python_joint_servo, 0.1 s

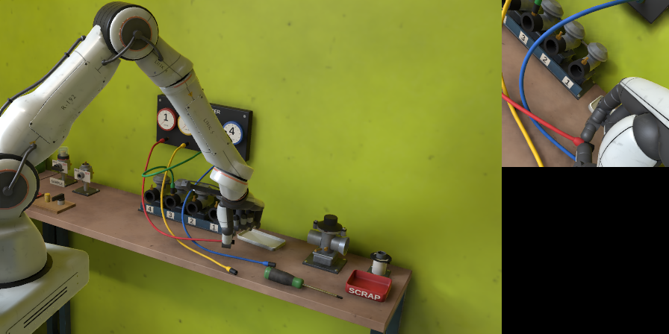R joints 41 36 111 -90 -31 69, 580 -293 36, 4 1 -100, 100 7 4, 0, tips 25 52 154, 27 77 157, 9 64 89, -14 61 80, -31 59 73. Torso joints 576. Base. Camera -765 -673 724, 92 23 -32, 27 -96 7
arm.servo_j([0.712, 0.623, 1.929, -1.565, -0.547, 1.210])
arm.gripper.move(0.000)
arm.move_thumb(0.025, 0.052, 0.154)
arm.move_index(0.027, 0.077, 0.157)
arm.move_middle(0.009, 0.064, 0.089)
arm.move_ring(-0.014, 0.061, 0.080)
arm.move_little(-0.031, 0.059, 0.073)
torso.move(0.576)
base.move(0.000, 0.000, 0.000)

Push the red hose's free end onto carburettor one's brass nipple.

arm.servo_j([0.761, 0.600, 1.966, -1.444, -0.644, 1.221])
arm.move_thumb(0.028, 0.076, 0.141)
arm.move_index(0.031, 0.054, 0.141)
arm.move_middle(0.009, 0.064, 0.090)
arm.move_ring(-0.014, 0.061, 0.079)
